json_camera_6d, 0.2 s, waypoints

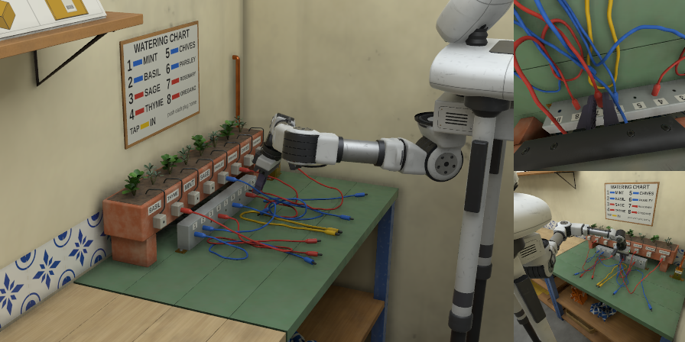R 4 56 2412, -32 86 40, -35 28 -89, 13. Base. Camera 928, 1 -95 -33
{"arm": {"position": [0.004, 0.056, 2.412], "rotation": [0.878, 0.430, -0.209, -0.352, 0.285, -0.892], "gripper": 0.013}, "base": [0.000, 0.000, 0.000]}

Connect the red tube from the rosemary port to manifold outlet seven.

{"arm": {"position": [-0.009, 0.087, 2.432], "rotation": [0.861, 0.443, -0.249, -0.399, 0.288, -0.871], "gripper": 0.000}, "base": [0.000, 0.000, 0.000]}
